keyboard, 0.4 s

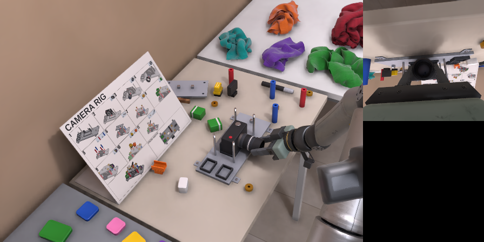R 152 1013 951, -69 57 45, -55 0 -84, 52. Base. Camera 1063, -7 68 73, 99 10 0

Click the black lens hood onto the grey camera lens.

> a13 w8 x10 B 0 0 -0.1
